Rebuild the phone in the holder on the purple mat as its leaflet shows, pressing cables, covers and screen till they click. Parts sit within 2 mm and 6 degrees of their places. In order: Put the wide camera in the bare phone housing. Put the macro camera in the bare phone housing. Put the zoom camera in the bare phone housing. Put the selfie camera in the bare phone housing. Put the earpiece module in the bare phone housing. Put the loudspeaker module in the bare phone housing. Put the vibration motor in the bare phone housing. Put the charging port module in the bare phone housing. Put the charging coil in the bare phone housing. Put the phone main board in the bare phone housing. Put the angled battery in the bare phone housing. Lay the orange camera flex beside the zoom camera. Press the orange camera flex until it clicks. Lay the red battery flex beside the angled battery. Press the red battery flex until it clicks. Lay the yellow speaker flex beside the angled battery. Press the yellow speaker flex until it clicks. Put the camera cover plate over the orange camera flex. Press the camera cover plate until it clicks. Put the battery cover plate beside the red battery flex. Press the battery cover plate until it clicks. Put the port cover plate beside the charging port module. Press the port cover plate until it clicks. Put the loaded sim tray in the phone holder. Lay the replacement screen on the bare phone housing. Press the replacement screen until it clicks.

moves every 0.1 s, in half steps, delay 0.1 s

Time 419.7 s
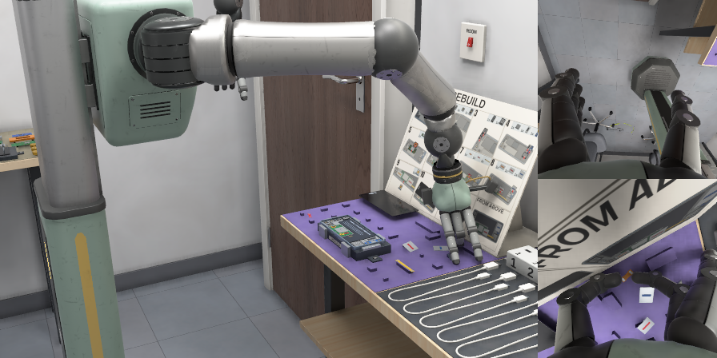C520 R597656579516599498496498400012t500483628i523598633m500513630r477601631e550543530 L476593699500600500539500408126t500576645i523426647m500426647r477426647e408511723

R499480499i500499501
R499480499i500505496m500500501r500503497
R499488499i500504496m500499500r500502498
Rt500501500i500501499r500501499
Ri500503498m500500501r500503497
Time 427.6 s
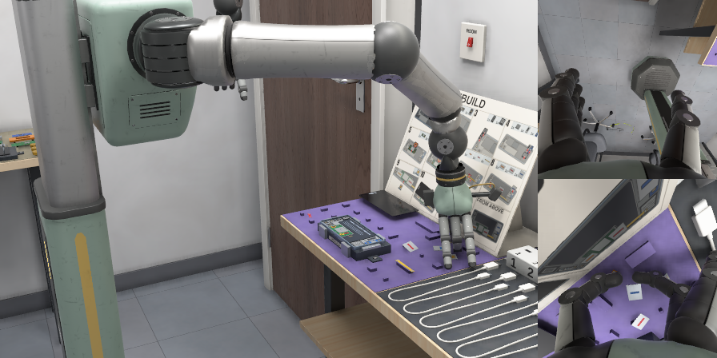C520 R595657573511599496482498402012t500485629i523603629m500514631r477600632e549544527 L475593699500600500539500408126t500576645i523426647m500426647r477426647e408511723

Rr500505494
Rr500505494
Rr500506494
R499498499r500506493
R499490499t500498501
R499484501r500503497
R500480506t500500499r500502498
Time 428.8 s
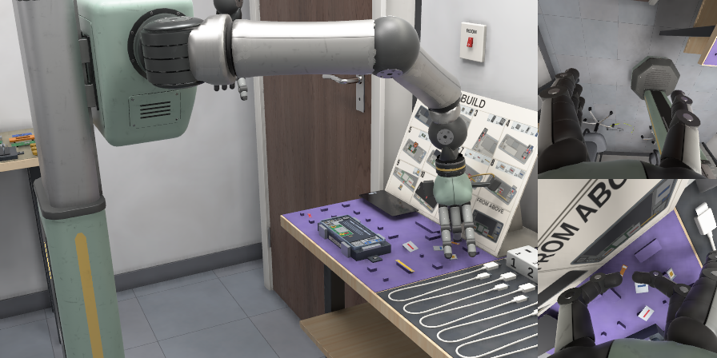C520 R596652577511599496482498402012t500484629i523603629m500514631r477602630e550542528 L476593699500600500539500408126t500576645i523426647m500426647r477426647e408511723

hold
R496500502499516499500
R492502506499532499500
R489504509499536499500
R490504505499534499500
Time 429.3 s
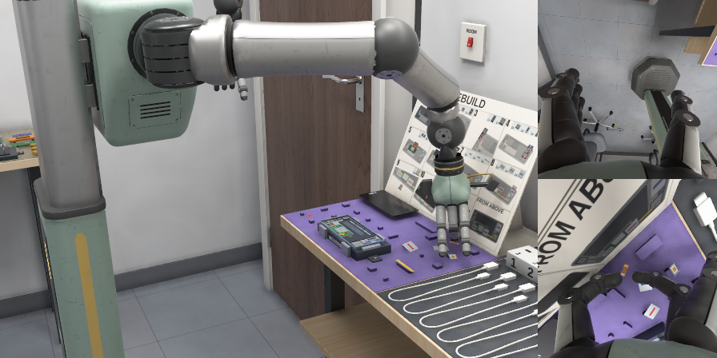C520 R595653578511599495470498405012t500484629i523603629m500514631r477602630e550543530 L476593699500600500539500408126t500576645i523426647m500426647r477426647e408511723

R494500503500522500500
hold
hold
R497510497
R497518497
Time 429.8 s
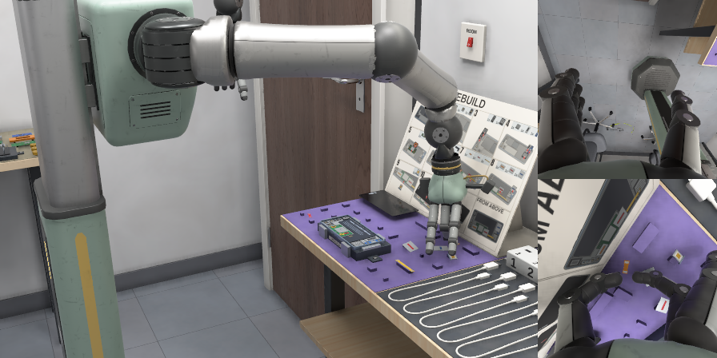C520 R594653579510599492455498411012t500484629i523603629m500514631r477602630e550545532 L476593699500600500539500408126t500576645i523426647m500426647r477426647e408511723

R499520499
R500514500
R499508499
hold
Rr500501499
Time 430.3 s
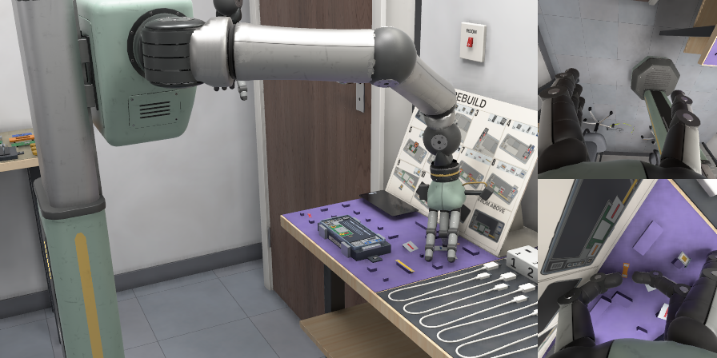C520 R594657579511599493455498411012t500484629i523603629m500514630r477602630e549547532 L475593699500600500539500408126t500576645i523426647m500426647r477426647e408511723

Rt500500501
Rt500501500m500498500
Rt500504500m500495500
hold
Rt500504500m500495500
Rt500503501m500495501
Rt500503501
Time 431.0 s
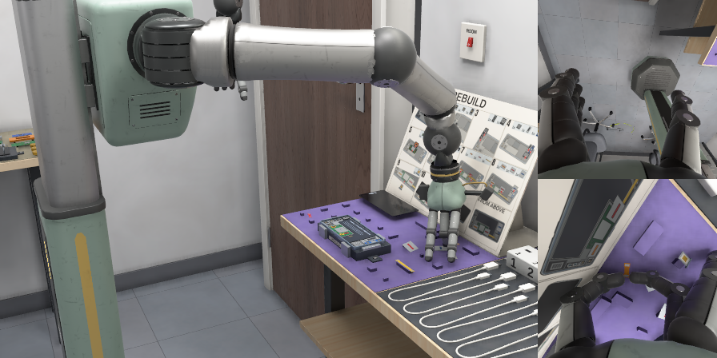C520 R594657579510599492455498411004t500488628i523603629m500509630r477602630e549547533 L476593699500600500539500408126t500576645i523426647m500426647r477426647e408511723

Rt500499500i500499501m500499499
Ri500497503r500499500
R500504497t500499499i500496504r500499501
R500496497m500498499r500499501
R499490499i500499501r500499501
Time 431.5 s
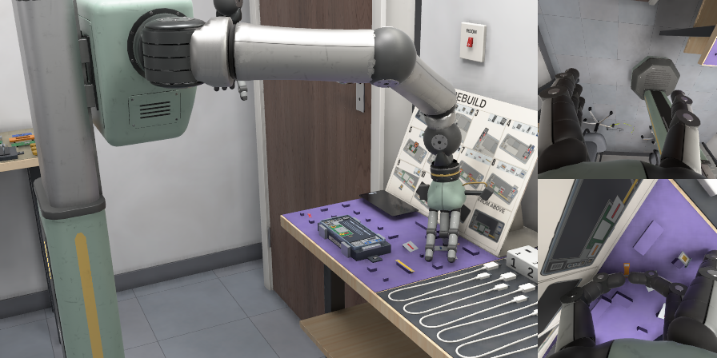C520 R594657579510599492455497411003t500488628i523601631m500508630r477600631e550547533 L476593699500600500539500408126t500576645i523426647m500426647r477426647e408511723

R499484499
R499482499t500501500m500499500
R499480499
R499482499
R499488499
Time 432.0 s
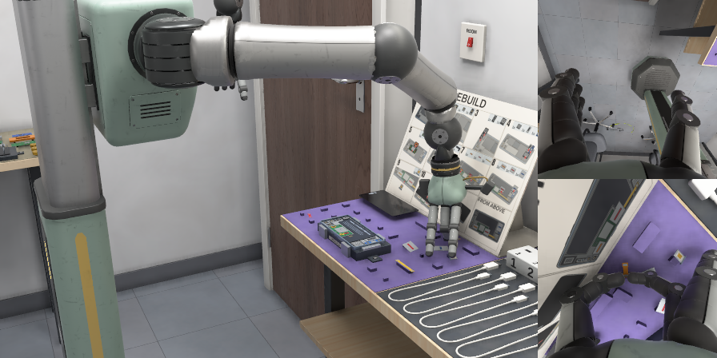C520 R594653579510599492455498411003t500487628i523600632m500508630r477600632e550545532 L476593699500600500539500408126t500576645i523426647m500426647r477426647e408511723

hold
hold
hold
R486484500500504500500
R470470505500510500500
R447466513500516500500
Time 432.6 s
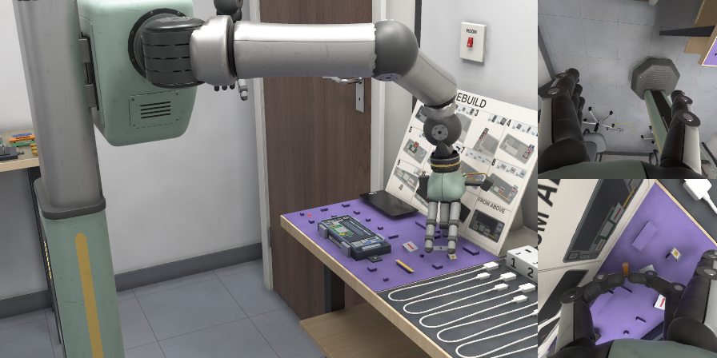C520 R593651579510599492454497411003t500488629i523600632m500508630r477600632e550544531 L476593699500600500539500408126t500576645i523426647m500426647r477426647e408511723

R426474518500522500500
R412482521500526500500
R409486521500530500500e500496503
R404490523500530500500e500486514
R405494526500530500500e502482524
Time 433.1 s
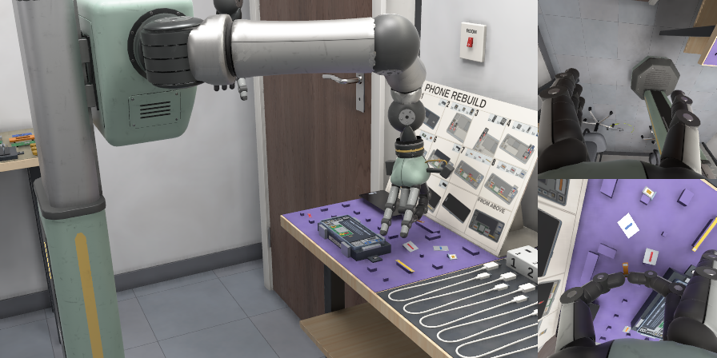C520 R573644584509599490436498423003t500488629i523600632m500508630r477600632e550541528 L476593699500600500539500408126t500576645i523426647m500426647r477426647e408511723

R404498523500530500500e500482535
R407498523500530500500e500482538
R413500520500528500500
R419502519500526500500e500500535
R431506515500522500500e497492541
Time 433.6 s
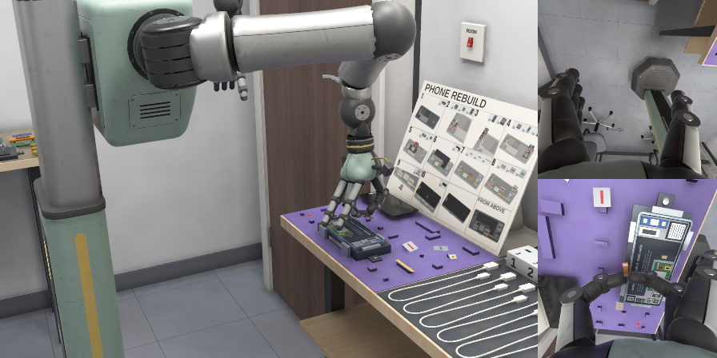C520 R548644591507599488417499444003t500488629i523600632m500508630r477600632e550537536 L475593699500600500539500408126t500576645i523426647m500426647r477426647e408511723

R441506513500518500500e498494534
R451508511500516500500
R459510508501514501500
R472512504501508501500
R483512501500504500500
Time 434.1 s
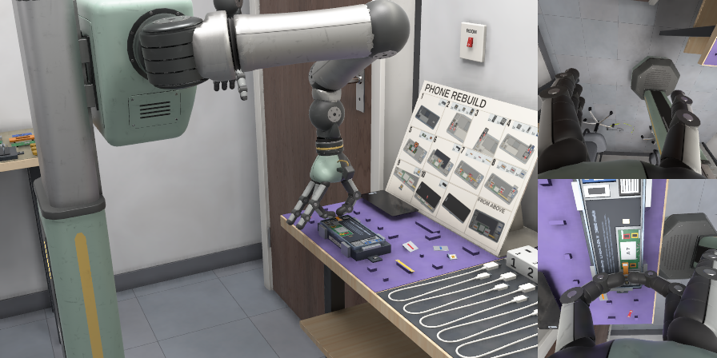C520 R533646595505599487409499459003t500488629i523600632m500508630r477600632e549537544 L475593699500600500539500408126t500576645i523426647m500426647r477426647e408511723

R492508500
hold
hold
hold
R500502497
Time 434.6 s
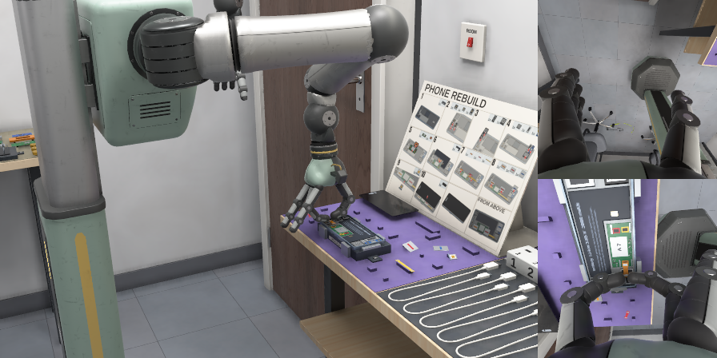C520 R530648595505599487408499460003t500488629i523600632m500508630r477600632e549539546 L476593699500600500539500408126t500576645i523426647m500426647r477426647e408511723

R500504497
R499506499
R499506499
hold
hold
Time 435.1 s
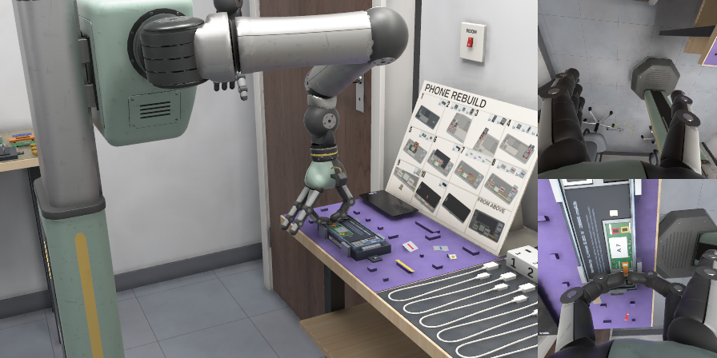C520 R530649595505599487408499460003t500488629i523600632m500508630r477600632e549540546 L476593699500600500539500408126t500576645i523426647m500426647r477426647e408511723

hold
hold
Rt500499500m500499500
Rm500501500
hold
Rt500497500i500501499m500505500r500501499
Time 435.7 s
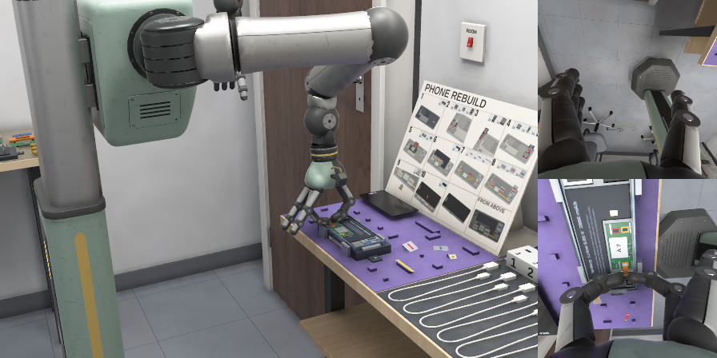C520 R530649595505599487408499460003t500487629i523600632m500508630r477600632e549540546 L476593699500600500539500408126t500576645i523426647m500426647r477426647e408511723

Rt500497500i500502498m500506500r500502498
Rt500498500
Ri500503497r500503497
R499498499i500504496r500504496
R499492499
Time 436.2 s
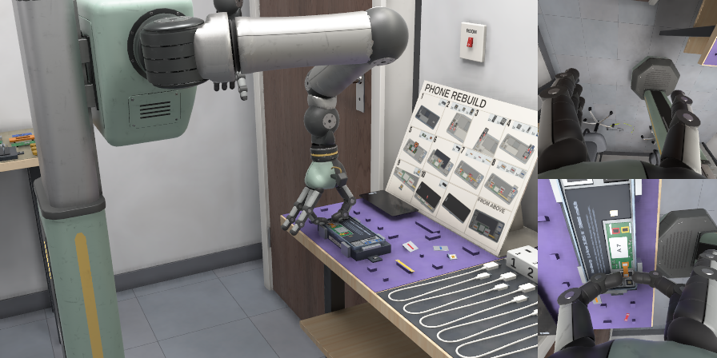C520 R530649595505599487408499460012t500485628i523599632m500514630r477599632e549540546 L476593699500600500539500408126t500576645i523426647m500426647r477426647e408511723

R499486499
R500482497
R498484496
hold
hold
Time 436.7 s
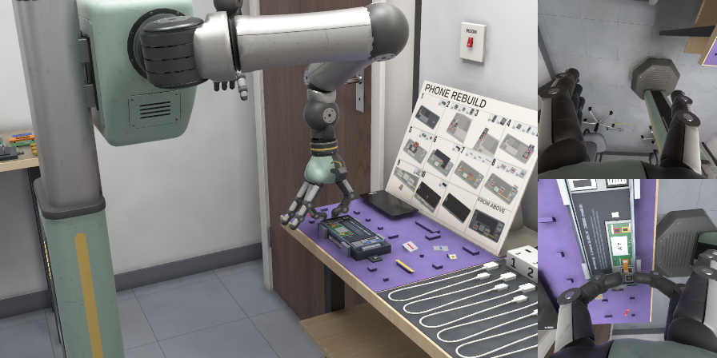C520 R530646595505599487408499460012t500484629i523599632m500514630r477599632e549538546 L476593699500600500539500408126t500576645i523426647m500426647r477426647e408511723

hold
R500492497503530500500t500503500i500504497m500497500r500503497e499488499
R501488496504562501500t500505500m500495500e501478487
R503490494507572501500e502492474
R504494496506574500500t500504500m500495500
R501498496506576500500t500504500m500495500r500504496
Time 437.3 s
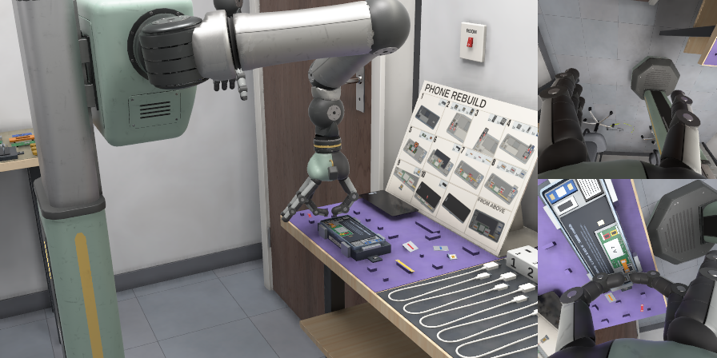C520 R531644595500599489400500496005t500488629i523602630m500510630r477598633e549536543 L475593699500600500539500408126t500576645i523426647m500426647r477426647e408511723

R501500496507576498500m500495500
R500502494508574497500t500504500
R500504494507576496500t500501499m500497498e502518469
R500506494506574497500t500504498i500494505m500493496r500499500
R501508496504574496500t500501499m500496498r500497502
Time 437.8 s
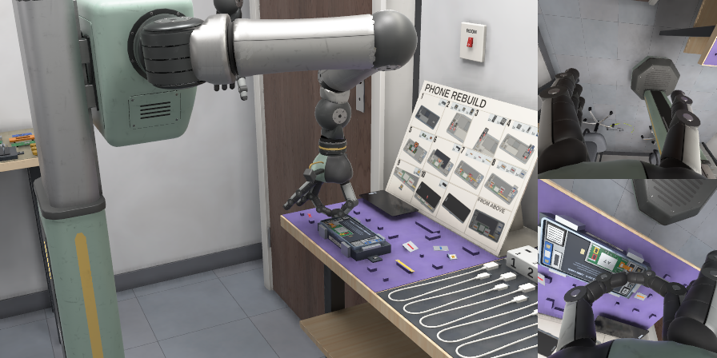C520 R531645594497600496422500563000t500491629i523603629m500506631r477598633e550541533 L476593699500600500539500408126t500576645i523426647m500426647r477426647e408511723

R500514497504562496500i500494505
R500518497503544497500i500494505r500502499e500514492
R498516496501524499500
R500510497i500498501
R499508499t500501499i500501499m500497498
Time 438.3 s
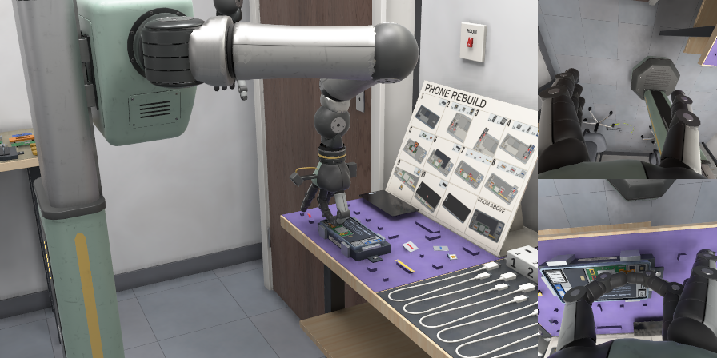C520 R532649594499600500461499592000t500491629i523594636m500505631r477593638e550545530 L476593699500600500539500408126t500576645i523426647m500426647r477426647e408511723

R499508499
R497510497t500505497i500499501m500492495
R497512497t500513491m500480485
R498514496t500520485i500497502m500471474r500500499
R498514496i500497502m500471474r500498501
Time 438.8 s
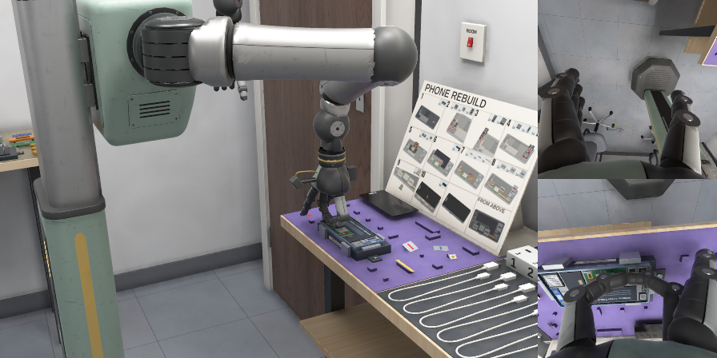C520 R531651594499600500461499592000t500492627i523594637m500504628r477594637e549546530 L475593699500600500539500408126t500576645i523426647m500426647r477426647e408511723

R498514496i500496503m500471475r500497502
R498512496i500495503
R498500496r500501499
R498484496i500498501
R500474497i500497502r500502499
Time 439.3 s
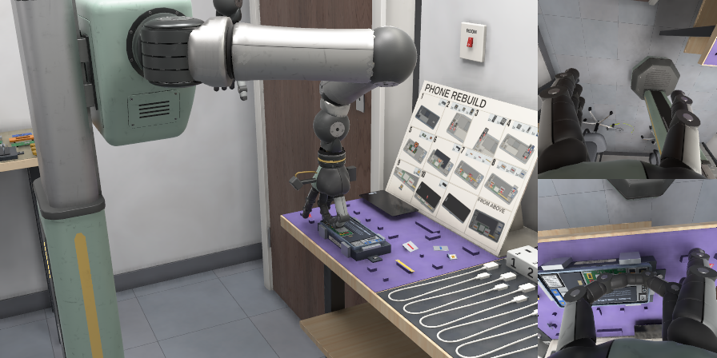C520 R531650594499600500461499592000t500493627i523587641m500504628r477587641e549547530 L475593699500600500539500408126t500576645i523426647m500426647r477426647e408511723

R497472497i500496502m500471474
R497484497t500519485i500497502
R499494499
Ri500498501m500471473
Ri500500499
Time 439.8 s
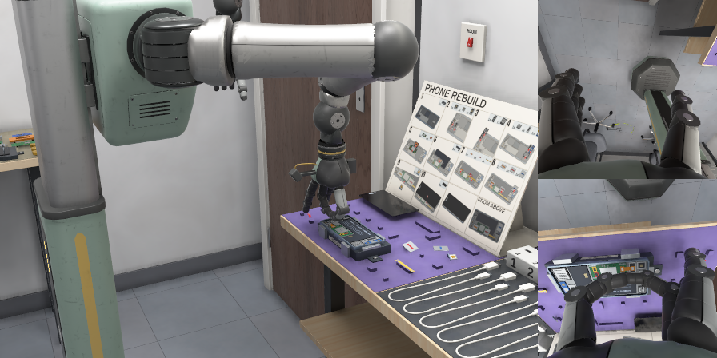C520 R531646594499600500461499592000t500493627i523584643m500504629r477588641e550544529 L475593699500600500539500408126t500576645i523426647m500426647r477426647e408511723

R499498501500496500500i500501499m500471474
R492494514499478501500t500512490i500507496m500479482r500504497
R485492533499458504500t500500497i500513492m500497495
R482494546499442504500t500491501i500516488m500511501r500511492e500488561
R480498550497436506500t500490502i500513489m500513503e497486571
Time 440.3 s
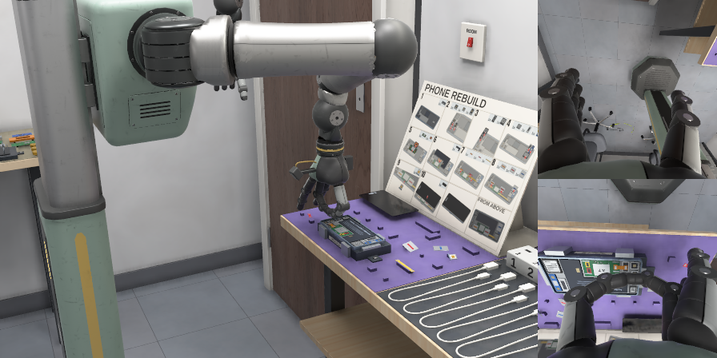C520 R530645597497600499446499584000t500492627i523589640m500504628r477589640e550543534 L476593699500600500539500408126t500576645i523426647m500426647r477426647e408511723

R480500553496432504500i500508493m500511503
R479504552496432504500m500505501
R477506550496432504500m500501500r500504497
R479508549494434503500t500500501r500504496
R482512546494440503500t500501500m500499500r500504496
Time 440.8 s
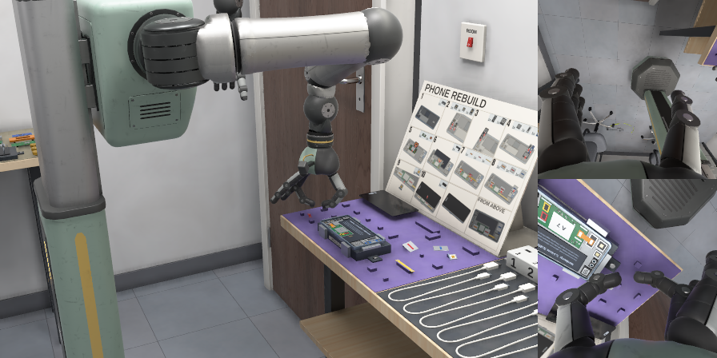C520 R524646612495600493407498536016t500483629i523602629m500516630r477598633e547541555 L476593699500600500539500408126t500576645i523426647m500426647r477426647e408511723

R483518542496448502500t500501500
R488520527497464500500
R492520514500478500500
R496512504500490500500t500501500m500499500e492502517
hold
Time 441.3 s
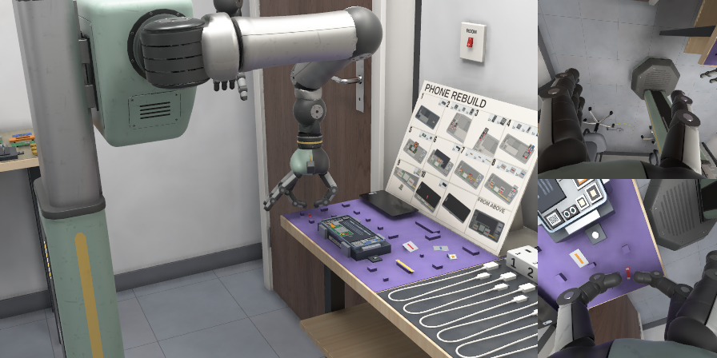C520 R521651622498599487400497495014t500483629i523602629m500515630r477602629e541542570 L475593699500600500539500408126t500576645i523426647m500426647r477426647e408511723

hold
R500500497
hold
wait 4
R500512497
R500524497
